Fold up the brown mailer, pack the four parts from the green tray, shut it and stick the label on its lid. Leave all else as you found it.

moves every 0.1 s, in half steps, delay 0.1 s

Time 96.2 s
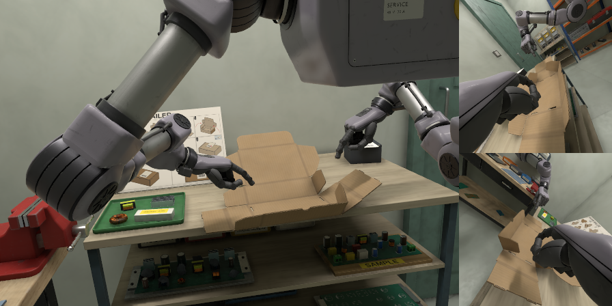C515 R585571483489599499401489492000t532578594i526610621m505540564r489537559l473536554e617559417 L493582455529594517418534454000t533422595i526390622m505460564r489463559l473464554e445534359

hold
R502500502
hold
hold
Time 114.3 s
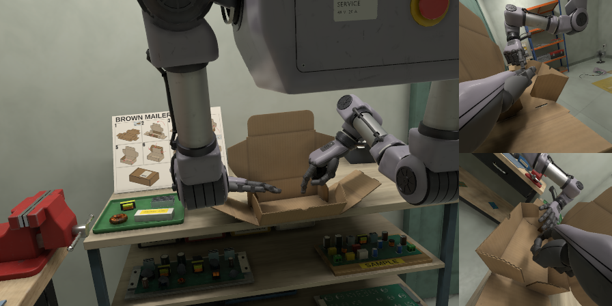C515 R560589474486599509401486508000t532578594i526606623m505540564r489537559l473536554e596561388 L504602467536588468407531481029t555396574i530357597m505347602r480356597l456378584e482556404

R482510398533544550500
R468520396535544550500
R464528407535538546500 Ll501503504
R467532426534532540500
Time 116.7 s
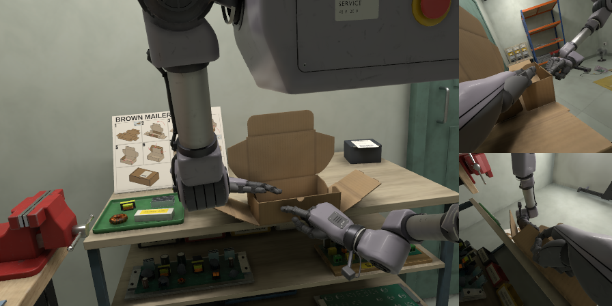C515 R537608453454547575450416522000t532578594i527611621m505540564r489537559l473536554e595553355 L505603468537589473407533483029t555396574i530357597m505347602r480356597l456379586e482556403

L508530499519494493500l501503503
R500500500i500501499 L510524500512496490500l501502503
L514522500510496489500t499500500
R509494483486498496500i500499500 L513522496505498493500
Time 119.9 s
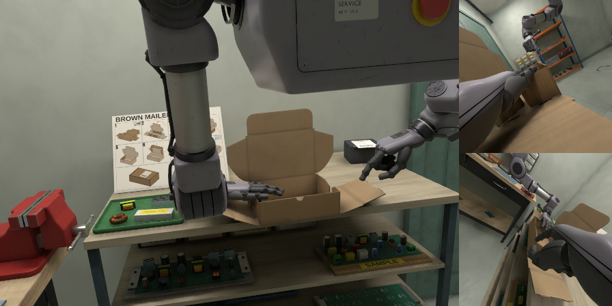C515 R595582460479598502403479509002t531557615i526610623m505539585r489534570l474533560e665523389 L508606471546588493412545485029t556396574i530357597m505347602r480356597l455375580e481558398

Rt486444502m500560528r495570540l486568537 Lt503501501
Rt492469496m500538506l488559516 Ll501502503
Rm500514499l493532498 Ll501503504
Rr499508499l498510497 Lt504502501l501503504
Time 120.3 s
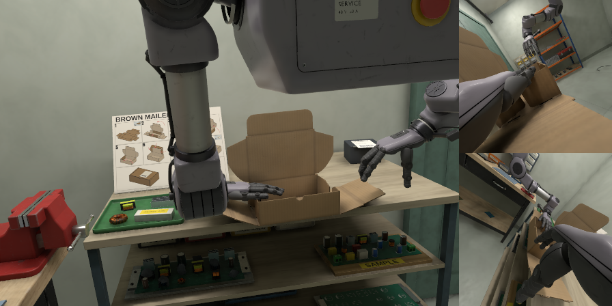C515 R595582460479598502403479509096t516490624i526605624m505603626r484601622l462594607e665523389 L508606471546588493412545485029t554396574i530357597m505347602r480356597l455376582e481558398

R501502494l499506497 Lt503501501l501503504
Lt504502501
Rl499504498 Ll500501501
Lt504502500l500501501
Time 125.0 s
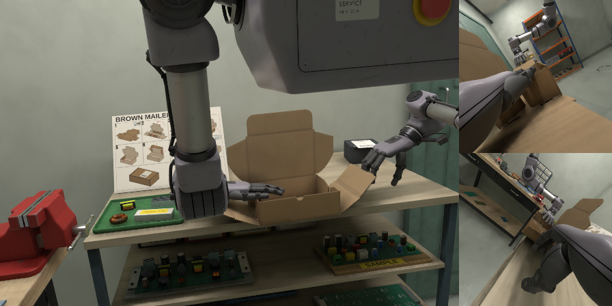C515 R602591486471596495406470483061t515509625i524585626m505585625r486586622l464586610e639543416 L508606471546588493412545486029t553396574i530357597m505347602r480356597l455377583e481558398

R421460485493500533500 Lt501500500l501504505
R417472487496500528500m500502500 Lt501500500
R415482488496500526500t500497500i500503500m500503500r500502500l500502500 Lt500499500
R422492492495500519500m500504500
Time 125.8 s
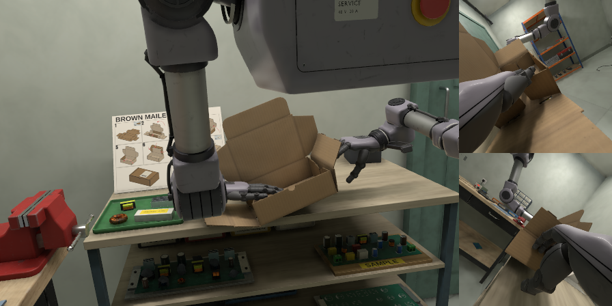C515 R570582483441580489421440485065t515506625i524585626m505587625r486588622l463588609e626551415 L508606471547588493412546486029t555396574i530357597m505347602r480356597l456381589e481558397

R441538489500500500500t500501500i500503500m500505501r500499500 Lt501501501l500498498
R447542488500500498500i500505500 Lt499500501l499498497
R461538490502500490500i500501500m500502501l500499500 Lt498500501
R473532492503500478500t500504500m500498501r500496500l501496500 Lt498500501l500499498
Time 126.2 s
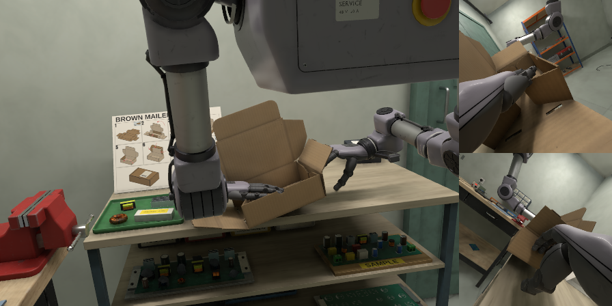C515 R562588482440580489422439486062t515506625i524583626m505585625r486587622l463588609e617554415 L508606471546589493412545486030t556396574i530357597m505347602r480356597l456379587e481558398

R477524494505500466500i500497500m500500501l501496500 Lt497500501l500499499
R480520497506500462500t501514499i499493499m500499500
R484518497508500463500t501522497i499486498m500499499r501494500l501494500 Lt499500500
R488518498508498463500t502533493i498480497m500495499
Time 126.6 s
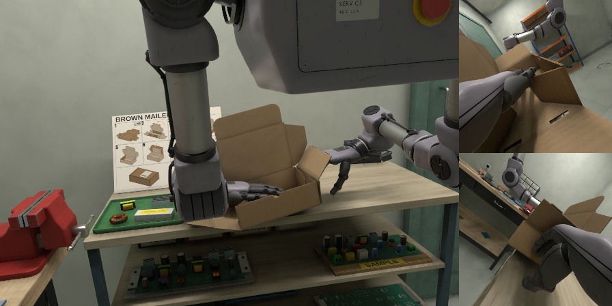C515 R559592482457590492412456484046t515515624i523578625m505575625r486583622l464583610e610557413 L508606471545589495411544486029t553396575i530357597m505347602r480356597l456378585e481558397

R492518499506498464500t499496501i500502501m500504501r500496500l501496500 Lt501500500
R492522501505500466500m500507502r500498500 Lt502500500
R494528501505500466500t499486503i501507502m500505502r500495500l501495500 Lt501500500
R496532499505498466500i500499500 Lt499499499
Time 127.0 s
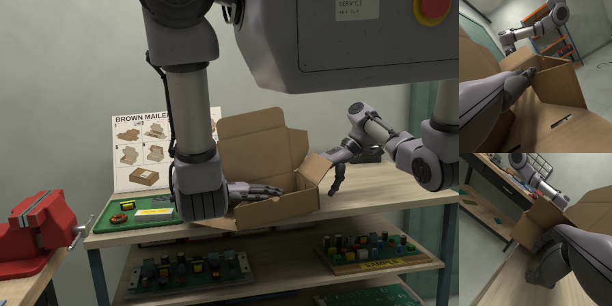C515 R560597482476597496404476482040t515520624i523576626m505574625r487577622l465578610e600558412 L508607471545589495411544486029t554396575i530357597m505347602r480356597l456378585e481558396

R496532499505496468500 Lt497499499
R500522500504496476500m500501500l500499500 L501506492490502500500t501500500
R504512503t500501500i500498500m500498500r500498500 L501498496486502500500
R508504503500498502500t500504500i500495500m500494499r500495500l501496500 L500492498486502500500
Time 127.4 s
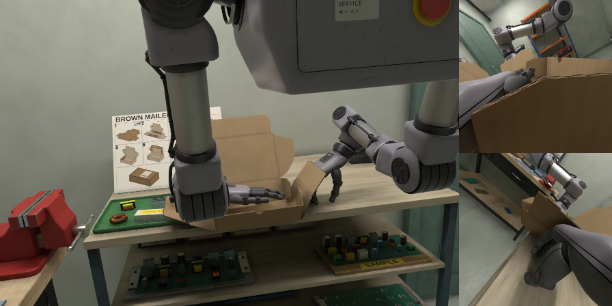C515 R560602482493600499402493480039t515520624i523573625m505575626r487573622l466574610e590559412 L508608469545589491411543485029t554396574i530357597m505347602r480356597l456378585e481558397

R508500503498498512500r501494500 L501492496488500500500t501500500
R512498502495498517500t500504500i500495500m500494500r501494500 L501494494488500502500
R510498502495498519500t500504500i500495500m500495500r501494500l501495500 L499494494488500502500
R512500504495500521500i500495500m500495500r501494500l501495500
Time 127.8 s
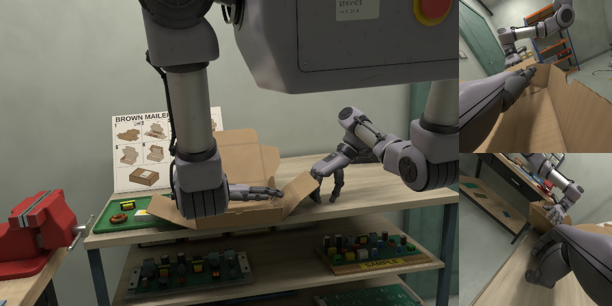C515 R561602483485599496404484479028t515524624i522567625m505568625r487567622l467570610e594558413 L508607468544588483411541481029t556396574i530357597m505347602r480356597l456378585e482557398

R512500502496500524500t500504500i500495500m500495500r501494500l501494500 Lt501500500
R512502502496500524500t500504500i500495500m500495500r501494500l501494500
R510502502494500525500t500504500i500495500m500495500r501494500l501494500
R510502504494500525500t500504500i499495500m500495500r501494500l501494500 Lt497499500
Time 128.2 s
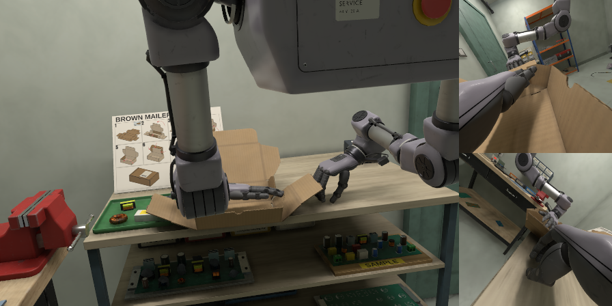C515 R563602483468595493408468479017t515529624i522561625m505562625r488559622l469562610e603557415 L508606467544588481411541480030t557397574i530357597m505347602r480356597l456378585e482557399

R510502502498500522500t500504500i499495500m500495500r501494499l501493500
R505502497519502505500t500504500i499494500m500495500r500495499l501493500
R499500492542506489500t500504500i499494500m500495500l501494499 L500500500t501500500
R494498489556508479500t500504500i500495500m500495500r500498500
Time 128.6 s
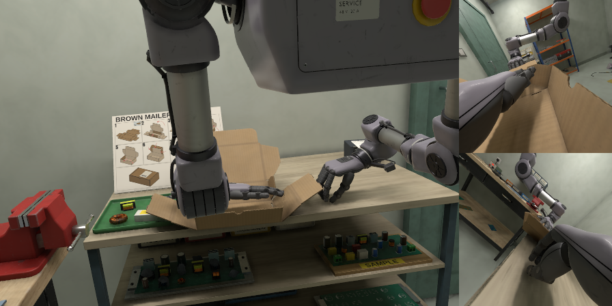C515 R564602484460592500411461477007t515533624i521555626m505556625r489552621l470554610e609556415 L508606468544588481411541480028t554395574i530357597m505347602r480356597l456378585e481557399

R493498491558508477500t500505500m500495500
R493500493558508477500t500505500 Lt501500500
R495500495554506478500t500505500
R499500496535504485500t500505500
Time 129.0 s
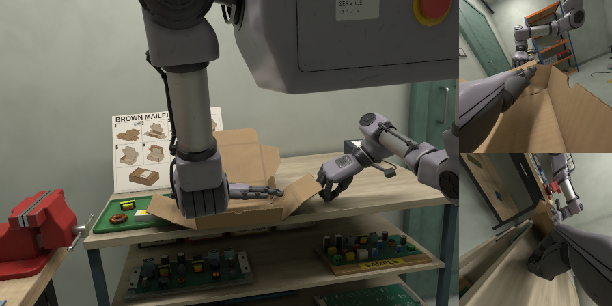C515 R563601483476588540405487471000t515539624i521551626m505550626r489551621l471552609e605560397 L508606468544588481411541480029t556396574i530357597m505347602r480356597l456378585e481557399

R500500498513502494500t500505498i500496498m500499499 Lt497499500
R502500502t501515494i499491496m500496498 Lt496499500
Rt502518492i499489495m500495497 Lt497499500
Rt502511496i499493497m500497498 Lt502501500
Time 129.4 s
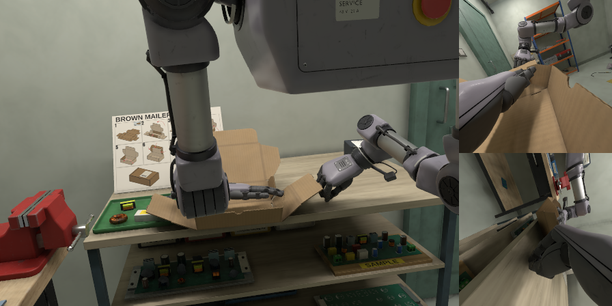C515 R564601484480585550404494472000t515542624i521551625m505550625r489551621l471552609e601561390 L508606468544588481411541480028t554395574i530357597m505347602r480356597l456378585e482557399

Rt501502500i500497500m500499500 Lt502501500
R500500502t501501499i500498499m500500501
Ri500498499m500499500 L500500502
R498500502m500499499
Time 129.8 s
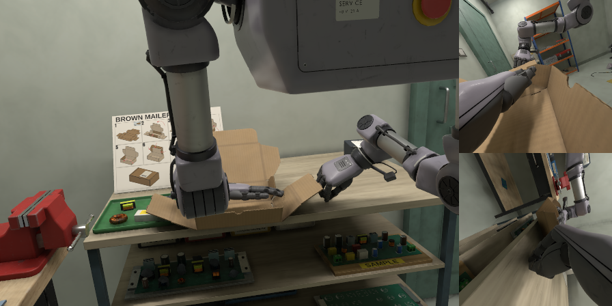C515 R564601484480585549404494472000t515541624i521551625m505550626r489551621l471552609e601561390 L508606468544588481411541480029t555396574i530357597m505347602r480356597l456378585e482557399

hold
hold
hold
R502504498514500502500
R503508496528500504500
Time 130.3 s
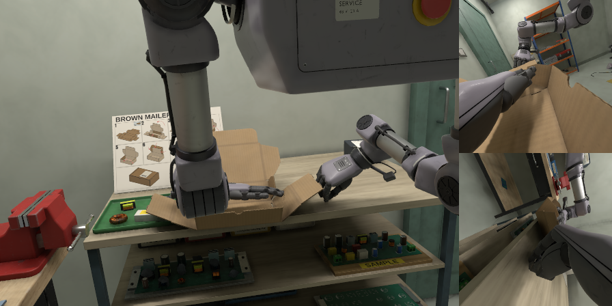C515 R563601484480585549404494472000t515541623i521551625m505549625r489551621l471552609e600561390 L508606468544588481411541480029t555396574i530357597m505347602r480356597l456378585e481557399

R501512492534500505500
R501510494532500505500t500503500 L500500498
R500506498520500503500
Ri500497499
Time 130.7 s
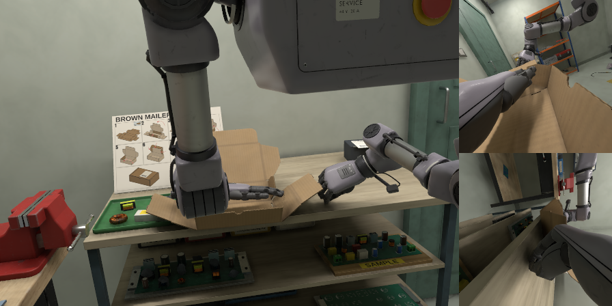C515 R563602483478572566404497471000t515541623i521551625m505549625r489551621l471552609e603560382 L508606468544588481411541480029t555396574i530357597m505347602r480356597l456378585e481557399

Rt501504499
hold
R500500500502500500500
R500504500506500501500
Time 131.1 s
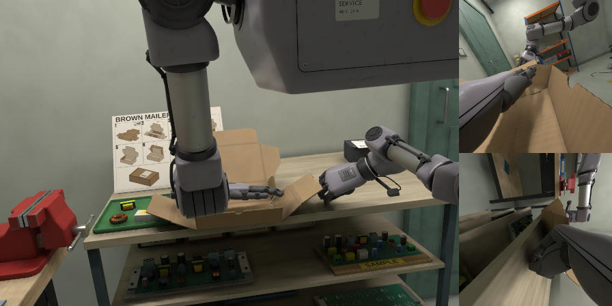C515 R563603484477570568404498471000t515541624i521551625m505550625r489551621l471552609e603560381 L508606468544588481411541480029t555396574i530357597m505347602r480356597l456378585e481557399

R500506500510500502500
R500506498508500501500
Rt500503499
hold
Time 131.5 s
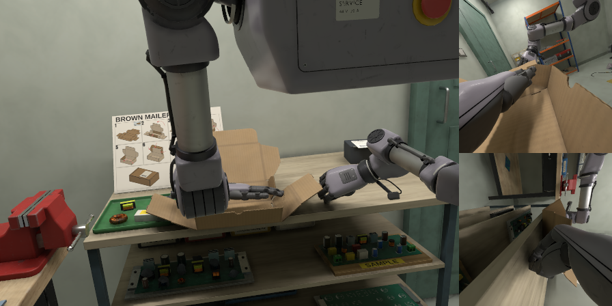C515 R563603484477565572404498471000t515541624i521551625m505550625r489551621l471552609e604560379 L508606468544588481411541480029t555396574i530357597m505347602r480356597l456378585e481557399

hold
R500498502486500498500
R499492504470500495500t501503499
R499488506464500494500
R499486506466500495500i500498500
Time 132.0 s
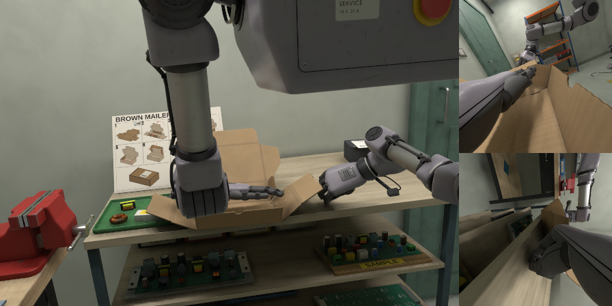C515 R563602484478573565404497471000t514541624i521551625m505550625r489551621l471552609e603560382 L508606468544588481411541480029t555396574i530357597m505347602r480356597l456378585e481557399

R500492502478500497500t500499499i500502500m500503500r500503500l499503501
Rt500493500i501508500m500509500r499509500l498509501
Rt500490500i501512500r499511500l499507500
Rt500491501m500511501r499509500l498509500
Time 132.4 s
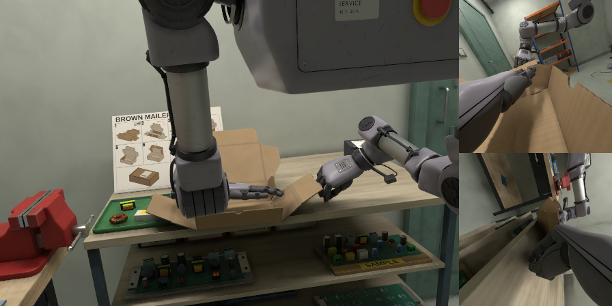C515 R563601484479582553404495471002t515538624i521555625m505555625r488556621l470557610e601561388 L508606468544588481411541480029t555396574i530357597m505347602r480356597l456378585e481557399

Rr500505500
Rm500504500
Rr500501500
hold
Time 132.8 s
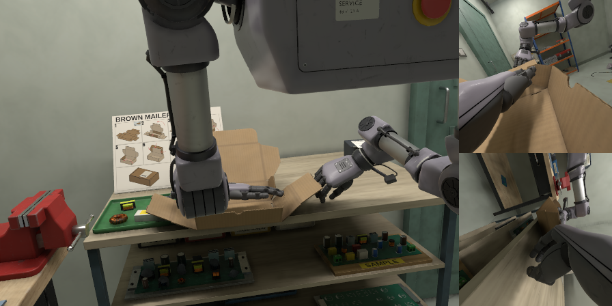C515 R563601484479582553404494471018t515531624i522564626m505563625r488563621l468564610e601561388 L508606468544588481411541480029t555396574i530357597m505347602r480356597l456378585e481557399

hold
Rt501503500i500496499m500499500r500499500l501497500
Rt501506500i499493499m500496500r500496500l501494500
hold
Rt500505500i500496500m500495500r500496500l501494500
Rt500505500i500496500m500495500r500496500l501494500
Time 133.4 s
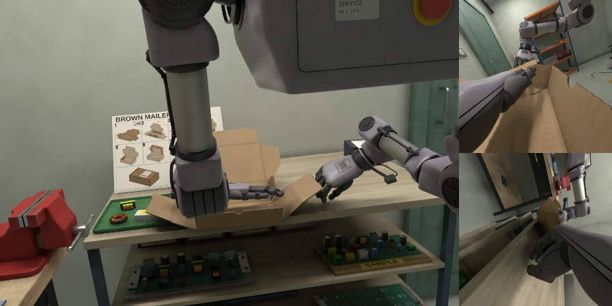C515 R563601484479582553404495471009t515535624i521558625m505560625r488560621l469559610e601561388 L508606468544588481411541480029t555396574i530357597m505347602r480356597l456378585e481557399

Ri500496500m500495500r500496500l501494500
Rt500505500i500496500m500495500r500495500
Rt500504500i500496500m500495500r500495500
Rt500504499i500498500m500499500r500495500
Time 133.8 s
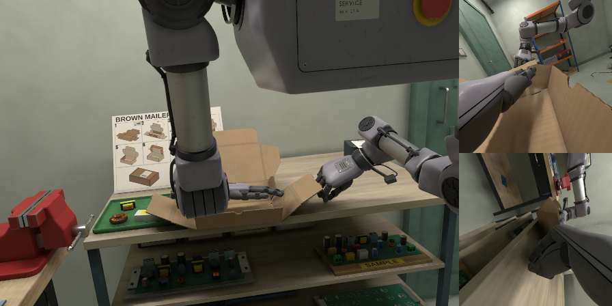C515 R563601484479582553404495471000t515540625i521554625m505554625r488555621l471553610e601561388 L508606468544588481411541480029t555396574i530357597m505347602r480356597l456378585e481557399

Rt501510496i500494498m500498499r500497500
Rt502517493i499490496m500496498
Rt501509497i500494498m500498499
Rt501503499i500497499m500499500
hold
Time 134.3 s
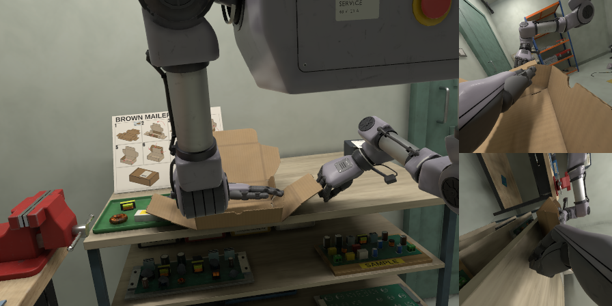C515 R563601484479582553404495471000t515543624i521553626m505552625r489551622l471552610e601561388 L508606468544588481411541480029t555396574i530357597m505347602r480356597l456378585e481557399

hold
R500504498510500502500t500503499i500497499
R500508498522500502500
R501510494528500502500
R501510496528500504500
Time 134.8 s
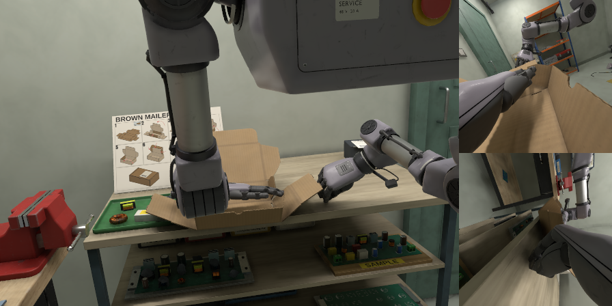C515 R563602484479575563404497471000t515543624i521553626m505551625r489551622l471552610e602560383 L508606468544588481411541480029t555396574i530357597m505347602r480356597l456378585e481557399

R502506498518500503500
hold
hold
hold
R500504500506500501500
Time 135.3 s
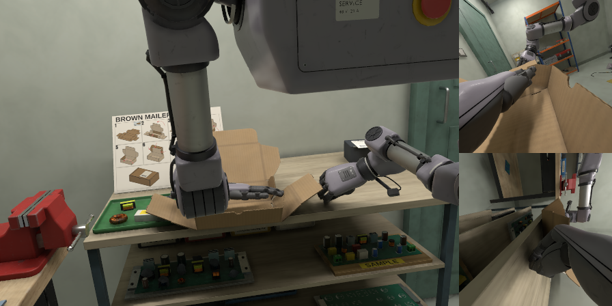C515 R564603484478569568404498471000t515543624i521553626m505551625r489551622l471552610e603560381 L508606468544588481411541480029t555396574i530357597m505347602r480356597l456378585e481557399

R500506498510500502500
R500506498508502501500
Ri500498499
R500504500500500500500
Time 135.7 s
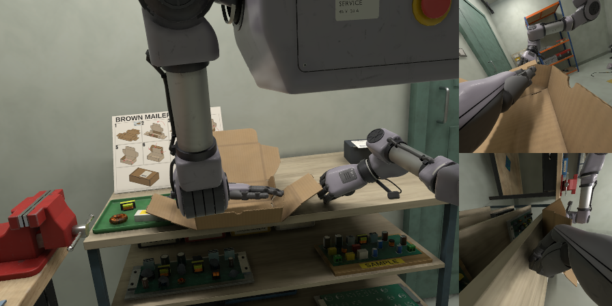C515 R563603484477566572404499471000t514542624i521552625m505551625r489551622l471552610e603560379 L508606468544588481411541480029t555396574i530357597m505347602r480356597l456378585e481557399

hold
R500504500498500500500
R500498502486500498500
R500494502472498496500
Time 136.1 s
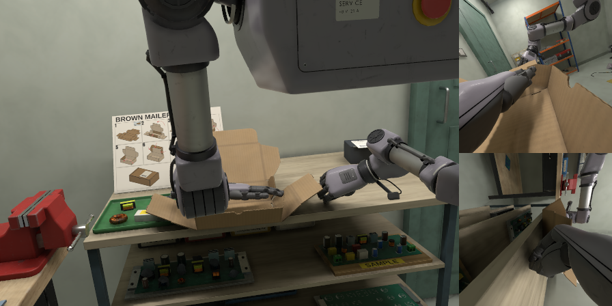C515 R563603484477566572404498471000t514542624i521552625m505551625r489551622l471552610e604560379 L508606468544588481411541480029t555396574i530357597m505347602r480356597l456378585e481557399

R499488504464498494500
R499486506466500495500
R499490504478502497500t500499500i500501500m500503500r500503500l499503500
Rt500492500i501507500m500508500r499509500l498508500
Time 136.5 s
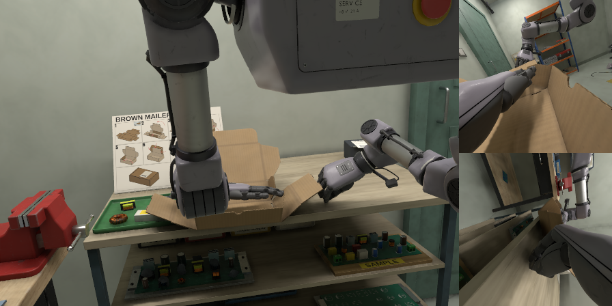C515 R563601484479580556404495471000t514542624i521553625m505551625r489551622l471552610e601561387 L508606468544588481411541480029t555396574i530357597m505347602r480356597l456378585e482557399

R500500498498500500500t500488500i501512501m500509500r499511500l497514500
Ri501509500m500509500r499509500l498509500
Rr500505500l499505500
hold
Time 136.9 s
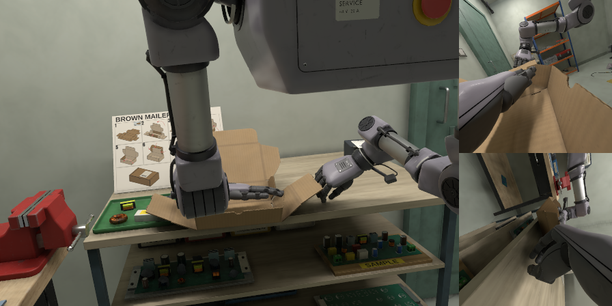C515 R563601484480583553404495472014t514533624i522563626m505560625r488561621l468564610e601561388 L508606468544588481411541480029t555396574i530357597m505347602r480356597l456378585e482557399

Rr500501500
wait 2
Rt501501500i500498500m500499500r500499500l501497500
Rt501504500i500495500m500496500r500496500l501494500
Rl501494500
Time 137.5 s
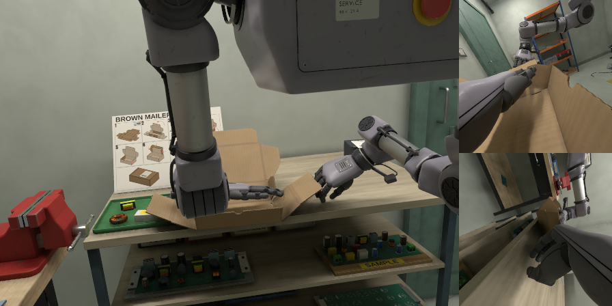C515 R563601484480582553404495472017t515531624i522562625m505563625r488563621l469563610e601561388 L508606468544588481411541480029t555396574i530357597m505347602r480356597l456378585e481557399

Ri500495500m500495500r500495500l501494500
Rt500503500i500495500m500495500r500495500l501494500
Ri500495500m500495500r500495500l501494500
Rt500503501i499494500m500495500r500495500
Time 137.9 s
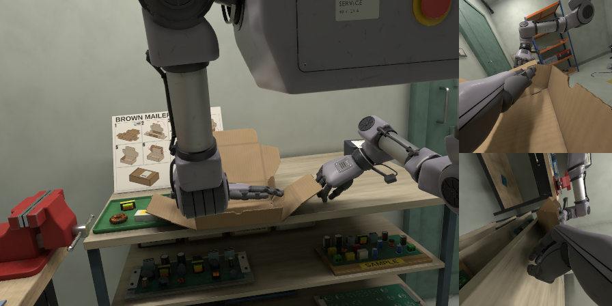C515 R563601484480583553404495472006t515535624i521556626m505557625r488557622l470555610e601561388 L508606468544588481411541480029t555396574i530357597m505347602r480356597l456378585e481557399

Rt500503501m500495500r500495500
Rt500504500m500496500
Rt500506500
Rt500505499i500497499
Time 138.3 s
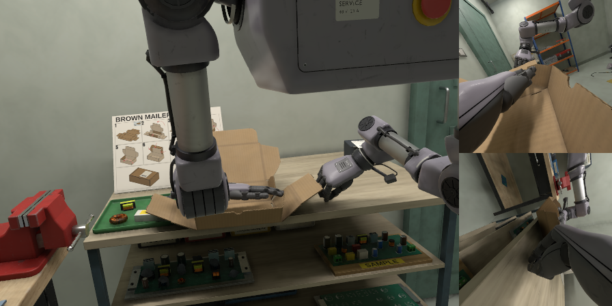C515 R563601484480583553404495472000t515539625i521551626m505551625r489551622l471552610e601561388 L508606468544588481411541480029t555396574i530357597m505347602r480356597l456378585e481557399

Rt501510497i499494498m500498499
Rt501510496m500497499
Rt500504499i500497499m500499500
Rm500499500
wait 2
Rt501503499
R500502500504500501500
R500506498516500503500
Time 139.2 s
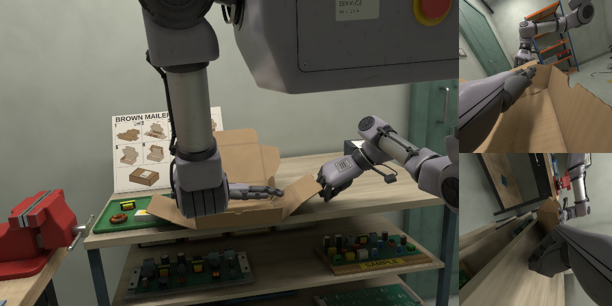C515 R563601484480583553404495472000t515541625i521551626m505550625r489551622l471552610e601561388 L508606468544588481411541480029t555396574i530357597m505347602r480356597l456378585e481557399

R501510496526500504500
R501510494528500504500t500504499
R501508496524500504500
hold
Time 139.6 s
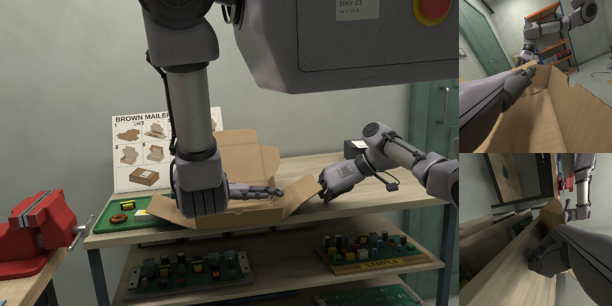C515 R563602484478573564404497471000t515541625i521551626m505550625r489551622l471552610e602560383 L508606468544588481411541480029t555396574i530357597m505347602r480356597l456378585e481557399

hold
hold
hold
hold
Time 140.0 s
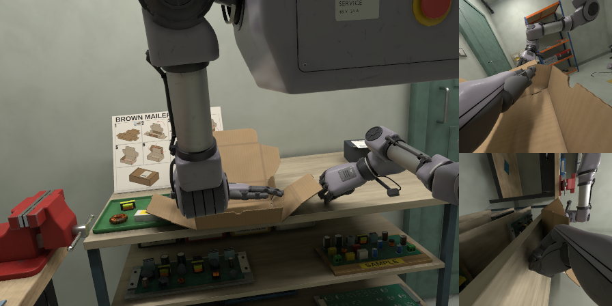C515 R563603484477570568404498471000t515541625i521551626m505550625r489551622l471552610e603560381 L508606468544588481411541480029t555396574i530357597m505347602r480356597l456378585e481557399

R500504500506500501500
R500506500512500502500
hold
hold
R500504498500500498500
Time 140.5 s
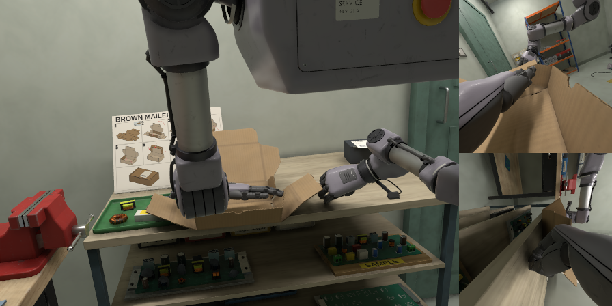C515 R563603484477566572404498471000t515541625i521551626m505550625r489551622l471552610e604560379 L508606468544588481411541480029t555396574i530357597m505347602r480356597l456378585e481557399

hold
hold
hold
R500498502486500498500
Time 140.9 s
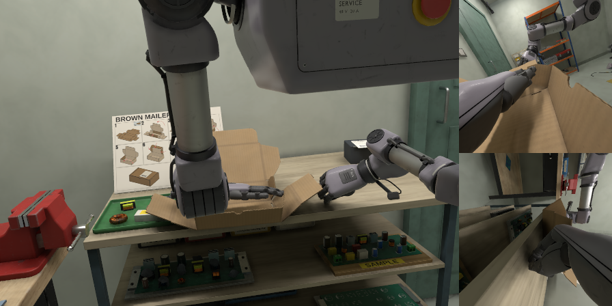C515 R563603484477565572404499471000t515541625i521551626m505550625r489551622l471552610e603560379 L508606468544588481411541480029t555396574i530357597m505347602r480356597l456378585e481557399

R500494502470500497500
R499488504462500496500
R499486506466500495500t501503499i500498499
R499490504478500497500t501500499i500501500m500503500r500503500l499503500
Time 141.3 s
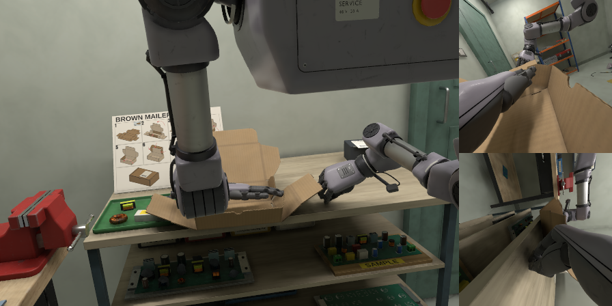C515 R563602484478577560404496471000t515541625i521551626m505550625r489551622l471552610e602560384 L508606468544588481411541480029t555396574i530357597m505347602r480356597l456378585e481557399

Rt500494499i501510501m500509500r499509500l499507500
Rt500490500i501508499m500507499r499511500l498510500
Ri501510499m500510500r499509500l499507500
Rr500505500l499506500
